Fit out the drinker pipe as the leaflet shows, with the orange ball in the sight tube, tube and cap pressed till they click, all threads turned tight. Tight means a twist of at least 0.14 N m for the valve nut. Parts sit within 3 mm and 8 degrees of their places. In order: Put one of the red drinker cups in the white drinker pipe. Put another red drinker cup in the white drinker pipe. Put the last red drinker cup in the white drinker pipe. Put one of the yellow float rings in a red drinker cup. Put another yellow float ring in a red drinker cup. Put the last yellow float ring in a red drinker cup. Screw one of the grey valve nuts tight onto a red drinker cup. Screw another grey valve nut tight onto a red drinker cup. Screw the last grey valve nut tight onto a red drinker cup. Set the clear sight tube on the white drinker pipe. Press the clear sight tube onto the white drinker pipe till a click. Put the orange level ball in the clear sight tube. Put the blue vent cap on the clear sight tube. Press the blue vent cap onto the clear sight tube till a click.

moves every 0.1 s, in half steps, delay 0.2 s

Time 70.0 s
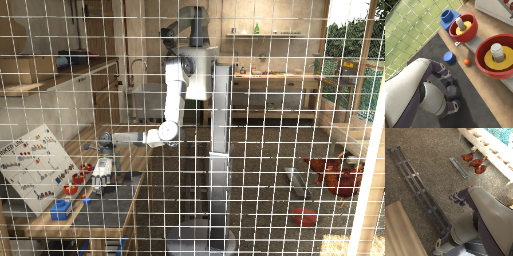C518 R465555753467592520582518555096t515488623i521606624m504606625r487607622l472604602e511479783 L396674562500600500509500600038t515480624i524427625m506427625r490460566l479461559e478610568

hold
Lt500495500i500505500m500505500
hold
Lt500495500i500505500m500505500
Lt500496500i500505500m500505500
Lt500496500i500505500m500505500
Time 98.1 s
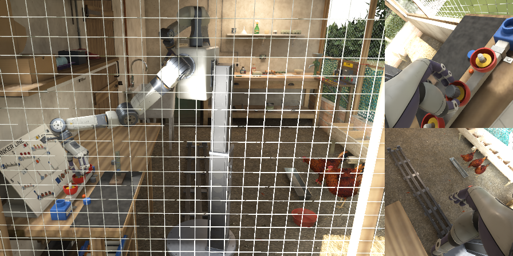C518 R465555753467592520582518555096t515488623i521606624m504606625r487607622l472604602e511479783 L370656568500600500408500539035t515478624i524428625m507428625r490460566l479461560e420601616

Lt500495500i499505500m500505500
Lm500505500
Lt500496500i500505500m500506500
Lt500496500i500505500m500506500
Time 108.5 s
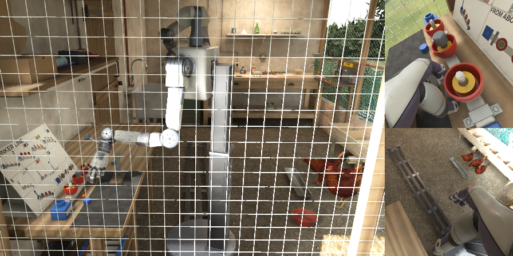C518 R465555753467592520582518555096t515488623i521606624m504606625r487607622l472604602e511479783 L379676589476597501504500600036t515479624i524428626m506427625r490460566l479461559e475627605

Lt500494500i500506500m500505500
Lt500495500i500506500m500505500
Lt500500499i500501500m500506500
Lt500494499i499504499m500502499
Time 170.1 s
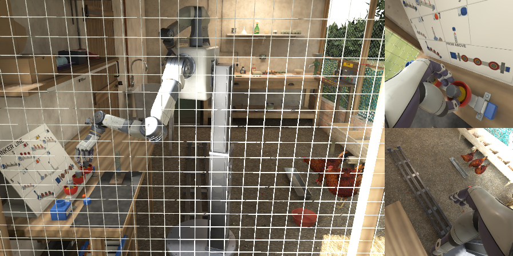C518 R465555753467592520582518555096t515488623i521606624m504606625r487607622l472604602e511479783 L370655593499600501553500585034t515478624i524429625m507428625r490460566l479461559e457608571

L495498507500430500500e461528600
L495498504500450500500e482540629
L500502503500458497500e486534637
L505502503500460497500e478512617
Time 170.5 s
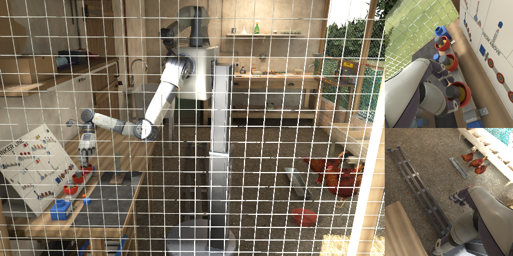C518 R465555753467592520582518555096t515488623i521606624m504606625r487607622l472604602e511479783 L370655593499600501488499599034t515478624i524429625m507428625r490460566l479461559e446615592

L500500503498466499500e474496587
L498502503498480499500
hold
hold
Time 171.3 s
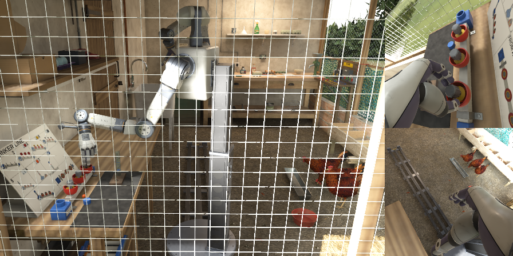C518 R465555753467592520582518555096t515488623i521606624m504606625r487607622l472604602e511479783 L370655593500600500456500590034t515478624i524429625m507428625r490460566l479461559e442619618

Lt500495500i500504500m500505500
Lt500496500i500504500m500505500
Lt500501500i500504500m500502500
Lt500495499i499501500r500500499
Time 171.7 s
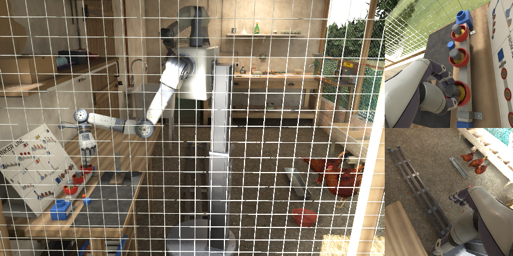C518 R465555753467592519582518555096t515488623i521606624m504606625r487607622l472604602e511479783 L370655593500600500457500590023t515473625i524434625m507434625r490460566l479461559e442619618

Lt501488497i499503499m499504498r500500497l500500498
Lt501482495i499506498m499507497l501500497
Lt501482495i499507498m500508497r500500497
L500500500500504500500i499508498m500508497r500500497l501499497
L501500498500522500500r500500497
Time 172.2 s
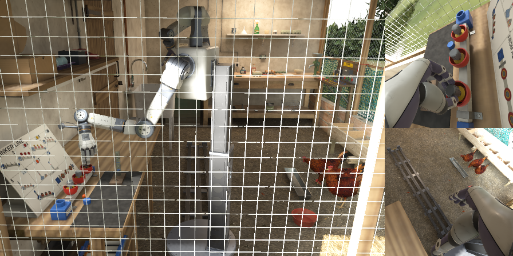C518 R465555753467592519582518555096t515488623i521606624m504606625r487607622l472604602e511479783 L370655593500600500457500590020t515471624i524435625m506436625r490460564l479461558e442619618

L501500498500544500500r500500497l500500498
L501500498500570500500r500500497l500500498
L501500498500592500500
L501500498500602500500r499499498l500499498
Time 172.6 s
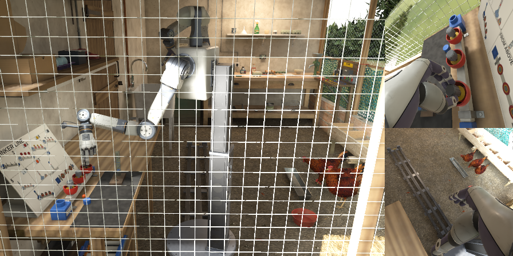C518 R465555753467592519582518555096t515488623i521606624m504606625r487607622l472604602e511479783 L370655593500600500472500596019t515471624i524435625m506436625r491460560l479460555e446620616

L500500500500604500500e576504407
L498500499502604501500
L498500499502602501500r500499499l500499499
L500500500502604501500e553460388
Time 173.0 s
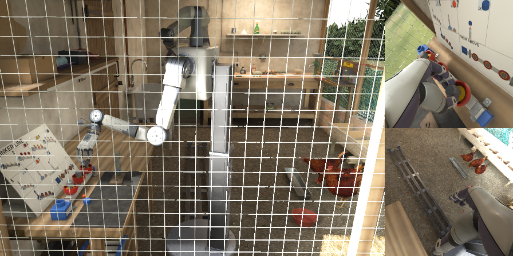C518 R465555753467592519582518555096t515488623i521606624m504606625r487607622l472604602e511479783 L370655593500600500543500590019t515471624i524435625m506436625r490459558l479459552e462624600

L500500500502604501500
L499500502502604501500r500499499
L499500502502604501500
L499500502502600501500
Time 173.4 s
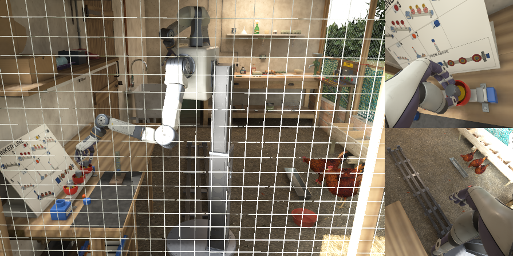C518 R465555753467592519582518555096t515488623i521606624m504606625r487607622l472604602e511479783 L371655593500600499594500535019t515470624i524435625m506436625r490458557l478459551e472616577

L500500503503594500500
L500500503503588500500e454422447
L500500503503584500500
L500498503500586500500
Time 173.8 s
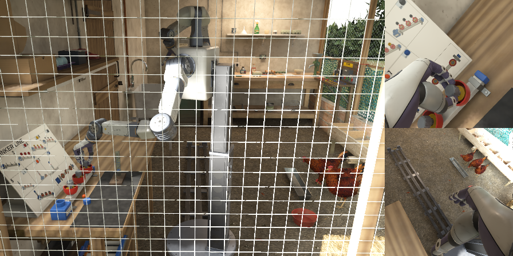C518 R465555753467592520582518555096t515488623i521606624m504606625r487607622l472604602e511479783 L370655593500600499593500463019t515470624i524435625m506436625r490458556l478458551e469596556

L500498503500590500500
L500498503503594500500
L500498503503600500500
L500498503502602501500
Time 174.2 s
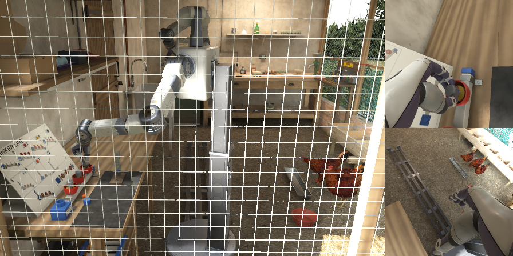C518 R465555753467592520582518555096t515488623i521606624m504606625r487607622l472604602e511479783 L370655593500600499552499415019t515470624i524436625m506436625r490458556l478458551e458590555

L500498503500604500500
L502498504497604500500e409486558
L502498504497604500500
L502498501500604500500
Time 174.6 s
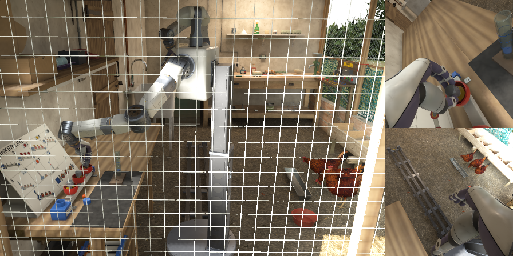C518 R465555753467592520582518555096t515488623i521606624m504606625r487607622l472604602e511479783 L370655593500600501480501402019t515471624i524436625m506436625r490458556l478458551e440591565

L502498501498604499500
L502498501497604500500
L502498501497606500500e463472525
L502498501497592500500e471464506
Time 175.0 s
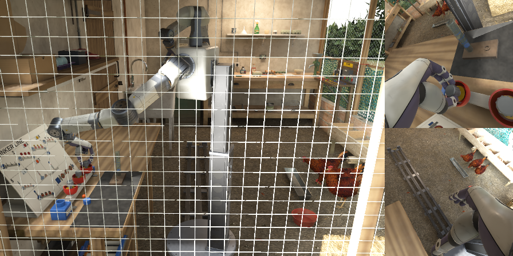C518 R465555753467592520582518555096t515488623i521606624m504606625r487607622l472604602e511479783 L370655593499600501418500443019t515471625i524436625m506437625r490458556l478458551e425588577

L503498500498552499500
hold
hold
L502500501499498502500t500484495m500506498r500499499
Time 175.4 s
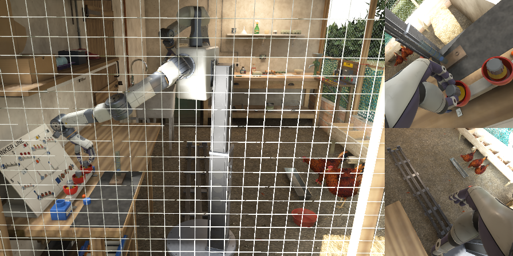C518 R465555753467592520582518555096t515488623i521606624m504606625r487607622l472604602e511479783 L370655593500600500400500501019t516471625i524436625m506437625r490458556l478458551e419582581

L502500501499496502500t500493498i499503499m500503499
L503500500500492500500t500501500i500499500m500499500r500501500
L503500500500484500500t500502500i500497500m500497500r500501500
L500500500500450500500t500504500i500495500m500495500
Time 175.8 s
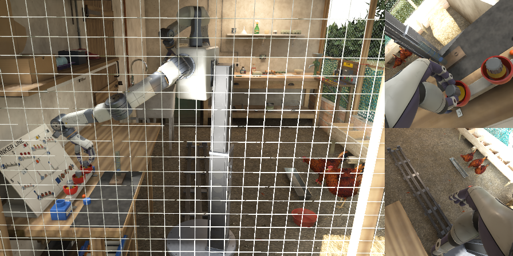C518 R465555753467592520582518555096t515488623i521606624m504606625r487607622l472604602e511479783 L370655593500600500400500501020t516471625i524436625m506437625r490457556l478458551e419582581

L500502500500414500500t500506500i500493500m500493500r500500503l500501502
L501502498500398500500i500496500r500501504l500502505e529504462
L501500498500394500500t500502500i500498500r500501507l500501504
L500498497502394501500
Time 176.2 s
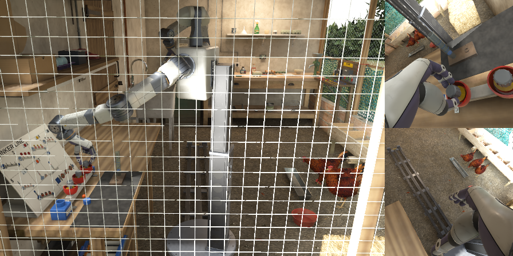C518 R465555753467592519582518555096t515488623i521606624m504606625r487607622l472604602e511479783 L370656594500600500406500466030t515476625i524430625m506431625r490458557l478459552e421584579

L501500498502394501500r500501504l500500502
L500498500502394501500r500500502e577488423
L500498500502394501500r500500502
L500498500502394501500l501500502
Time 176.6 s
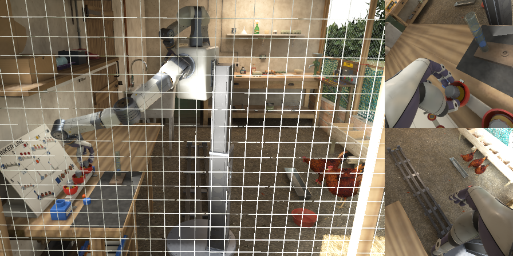C518 R465555753467592519582518555096t515488623i521606624m504606625r487607622l472604602e511479783 L370656593500600500458500409035t515479625i524428625m506428625r490460564l478460556e433584566

L500498500500398503500
L499498502500412503500e544444453
L500500503502428501500l500501501
L500502503500436500500e506446477
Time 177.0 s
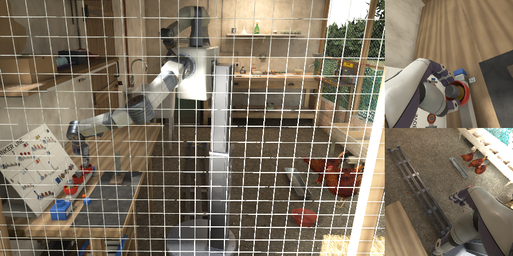C518 R465555753467592519582518555096t515488623i521606624m504606625r487607622l472604602e511479783 L370656593500600499534499406035t515479625i524428625m506428625r490460566l479460558e448577551

L499502502500442500500
L500498500502450501500
L503500502502454501500e509490494
L503500502500456500500
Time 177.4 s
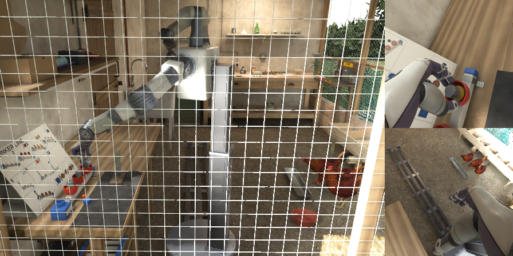C518 R465555753467592520582518555096t515488623i521606624m504606625r487607622l472604602e511479783 L370656593500600499575499433035t515479625i524428625m506428625r490460566l479461559e451566546

L500500503500454500500e524532500
L497500500500442500500e537564507
L500502497500426500500
L498498496499414502500
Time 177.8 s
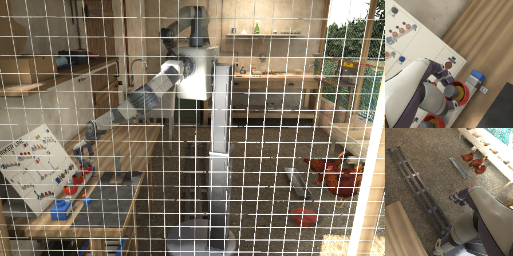C518 R465555753467592520582518555096t515488623i521606624m504606625r487607622l472604602e511479783 L371655594500600500592500461035t515479625i524428625m506428625r490460566l479461559e454567545

L497498498499404502500
L497500500500396500500
L497500500500394500500
L499500502498394499500e465588593
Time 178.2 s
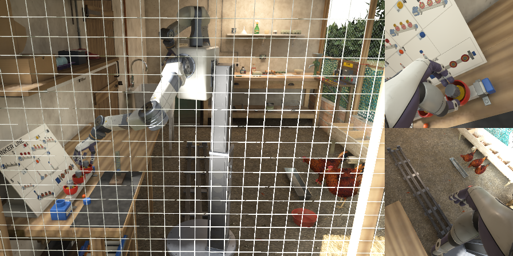C518 R465555753467592520582518555096t515488623i521606624m504606625r487607622l472604602e511479783 L371655593500600500598500522035t515479625i524428625m506428625r490460566l479461559e461587552

L498500503498394499500
L498500503500394497500
L499502504500392497500
L501500506500404497500e441526590
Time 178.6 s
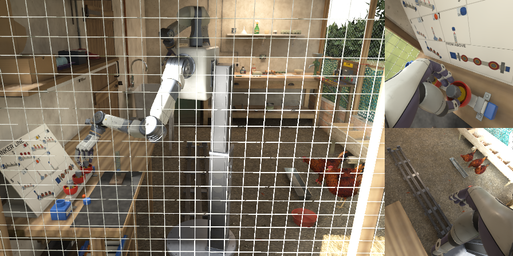C518 R465555753467592520582518555096t515488623i521606624m504606625r487607622l472604602e511479783 L370655593499600501554500584035t515479625i524428625m506428625r490460566l479461559e456607570

L495496507500434500500e460522584
L495496504500458500500e487538611
L500502503500466497500e494536619
L505504503500466497500e488520607
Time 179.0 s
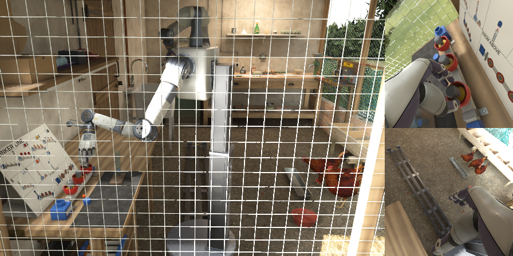C518 R465555753467592520582518555096t515488623i521606624m504606625r487607622l472604602e511479783 L370655593499600500489500599035t515479625i524428625m506428625r490460566l479461559e446614591

L500500503498468499500e480504587
L499500502498470499500e479496571
L497500500500482500500
L499500502500494500500
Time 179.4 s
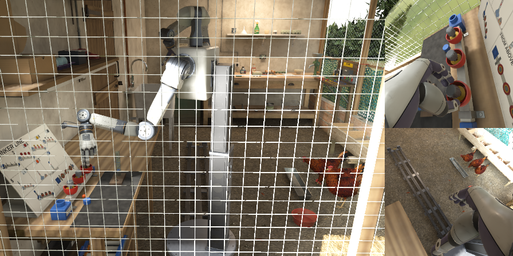C518 R465555753467592520582518555096t515488623i521606624m504606625r487607622l472604602e511479783 L371655593500600500464499593035t515479625i524428625m506428625r490460566l479461559e444619613

L501500498
hold
hold
hold
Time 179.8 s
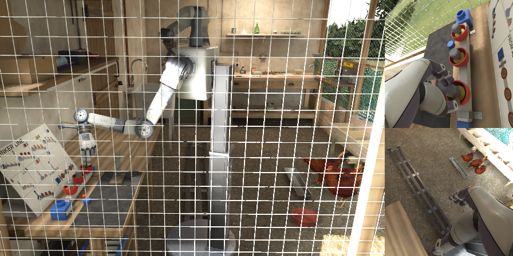C518 R465555753467592520582518555096t515488623i521606624m504606625r487607622l472604602e511479783 L370655593500600500456500590035t515479625i524428625m506428625r490460566l479461559e442619618

L497500500
L497502500
hold
hold
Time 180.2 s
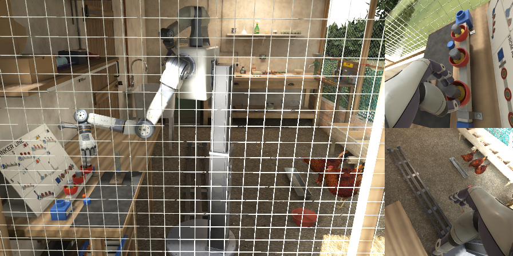C518 R465555753467592519582518555096t515488623i521606624m504606625r487607622l472604602e511479783 L370655593500600500457500590035t515479625i524428625m506428625r490460566l479461559e442619618

hold
Lt500494500i500505500m500505500
hold
Lt500494500i500505500m500505500
Lt500494500i500505500m500505500
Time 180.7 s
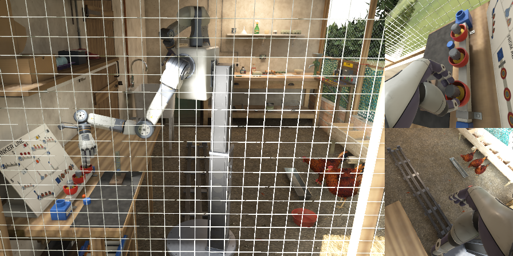C518 R465555753467592519582518555096t515488623i521606624m504606625r487607622l472604602e511479783 L370656593500600500457500590029t515476625i524431625m506431625r490460566l479461559e442619618

Lt500495500i500505500m500505500
Lt500498499i500501500m500501500
Lt500491497i499503499m500503498r500500499l500500499
Lt501485495i499506498m500506497r500500497l501500497
Lt501482494i499508497m500508496
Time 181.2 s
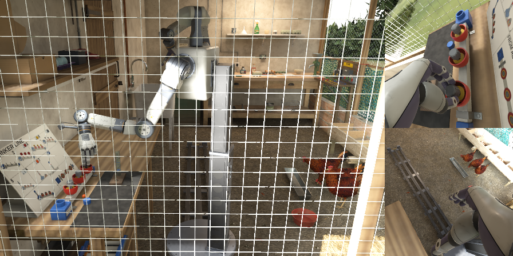C518 R465555753467592520582518555096t515488623i521606624m504606625r487607622l472604602e511479783 L370656593500600500457500590022t515472625i524435626m506435626r490460566l479461559e442619618

Lr500500497l501499497
L500498500500510500500t501483495i499509497m500508497r500500497
L500498500500530500500l500500498
L500498500500556500500r500500497l500500498
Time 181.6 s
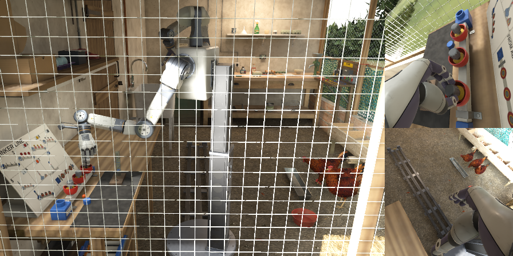C518 R465555753467592519582518555096t515488623i521606624m504606625r487607622l472604602e511479783 L370656594500600500457500590020t516470624i524435625m506435625r490460562l479461556e442619618

L501498498499580502500
L501498498499596502500r500499497l500499498
L500498500500604500500
L498498499500604500500e574496403
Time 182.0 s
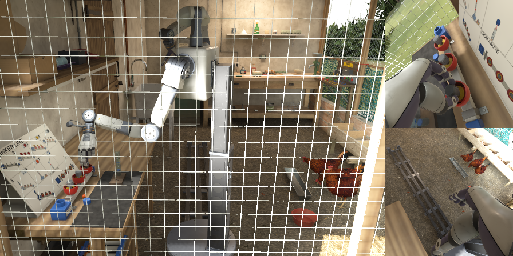C518 R465555753467592519582518555096t515488623i521606624m504606625r487607622l472604602e511479783 L370656593500600500503500600019t515470624i524436625m506435625r491460559l479460553e451622611

L498498499502604501500i498508498r499499499l500499499
L500498500502604501500
L500498500502604501500
L498498499502604501500r500499499l500499499e529436383
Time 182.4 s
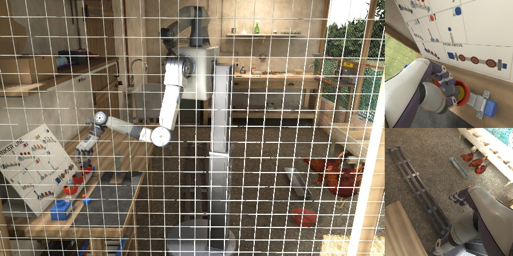C518 R465555753467592519582518555096t515488623i521606624m504606625r487607622l472604602e511479783 L370656593501600500572500569020t515470624i524436625m506435625r490458557l478459552e466622592

L497498500502602501500
L499498502502600501500
L499498502502598501500
L499498502503592500500
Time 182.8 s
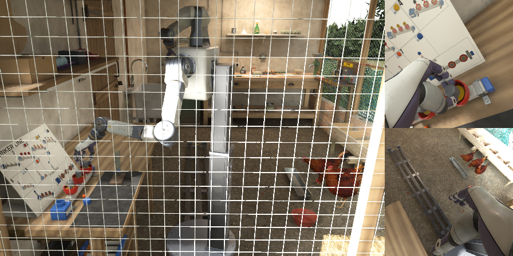C518 R465555753467592519582518555096t515488623i521606624m504606625r487607622l472604602e511479783 L370656593500600499600500499020t515470624i523436625m506435625r490458556l478458551e473609568

L499498502503586500500
L499498502502584501500
L499498502502586501500
L499498502502590501500
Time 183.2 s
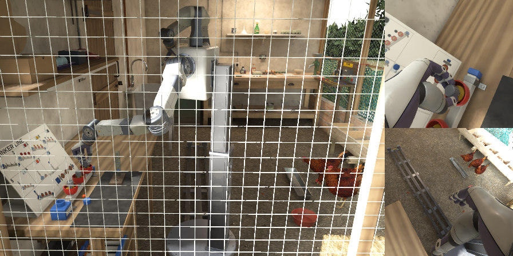C518 R465555753467592520582518555096t515488623i521606624m504606625r487607622l472604602e511479783 L370656593500600499577499437020t515471624i523436625m506436625r490458556l478458551e464590553

L499498502503596500500
L499498504501602498500
L499498504500604500500
L499498504500606500500
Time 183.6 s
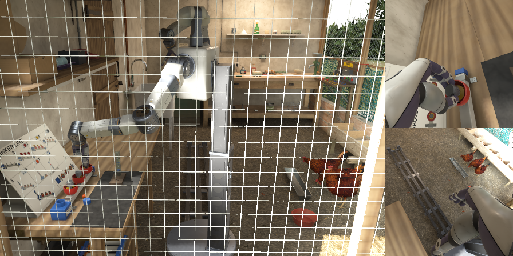C518 R465555753467592520582518555096t515488623i521606624m504606625r487607622l472604602e511479783 L370656593499600500520500402020t516470624i524435625m506436625r490458556l478458551e452590557

L500498503498606499500
L502498504498604499500
L502498504498604499500
L500498503497606498500
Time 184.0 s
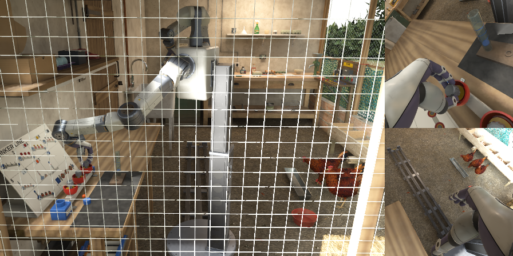C518 R465555753467592520582518555096t515488623i521606624m504606625r487607622l472604602e511479783 L370656593498600500446499416020t516470624i524435625m506436625r490457556l478458551e434590570

L500496503497606498500e453480542
L500496503498606499500e462468522
L500496503498576499500e477470505
L502496501498534499500
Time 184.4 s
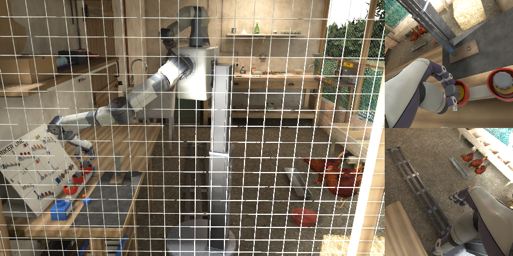C518 R465555753467592520582518555096t515488623i521606624m504606625r487607622l472604602e511479783 L370656593499600500403499478020t516470624i524435625m506436625r490457556l478458551e422587580

hold
hold
hold
hold
hold
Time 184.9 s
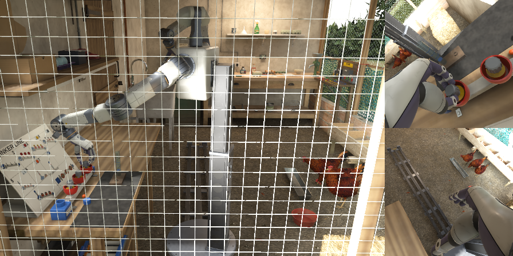C518 R465555753467592520582518555096t515488623i521606624m504606625r487607622l472604602e511479783 L370656593500600500400500502020t516470624i524435625m506436625r490457556l478458551e419583581

L504494501
hold
hold
L503494502
hold
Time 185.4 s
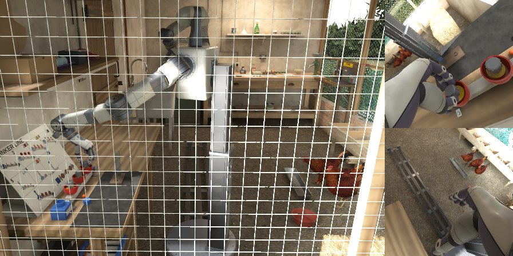C518 R465555753467592520582518555096t515488623i521606624m504606625r487607622l472604602e511479783 L370656593499600500400499502020t516471625i524436625m506436625r490457556l478458551e419583581

Lt500486496i499507498m500505498
Lt500494498i500503499m500502499
L503496502500496500500t500501500i500499500m500499500
L503498502500494500500t500503500i500497500m500497500
L502498501500488500500t500504500i500495500m500495500
L500500500500454500500t499506499i500494500m500494500r500502503l500501501
L500500500500416500500r500502506l501502505
L501502498500400500500t499502500r500502506l500502503
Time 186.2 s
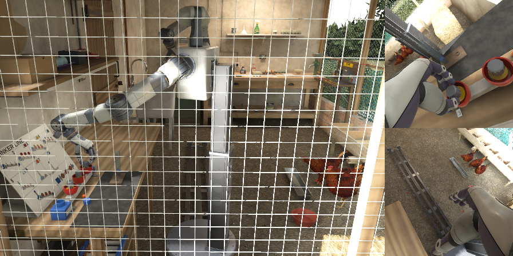C518 R465555753467592519582518555096t515488623i521606624m504606625r487607622l472604602e511479783 L371655594500600500400500497027t516475625i524433625m506433625r490457556l478458551e419583581

L501500498502396501500i500499500m500499500r500500503l501502505
L501500498502394501500t500499500r500500502l500501504e558502436
L501498498502394501500t500499500r500500502
L501498498502394501500r500500502l500500502
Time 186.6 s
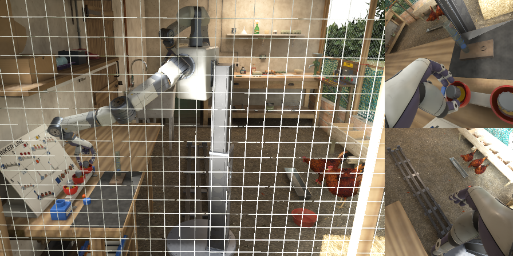C518 R465555753467592519582518555096t515488623i521606624m504606625r487607622l472604602e511479783 L370656594500600499425499434035t515479624i524429625m506429625r490460562l478460555e426585574

L500500500502394501500r500500502
L500500500502394501500r500500502l501500501e578466428
L500500500502396501500
L500498500502408501500
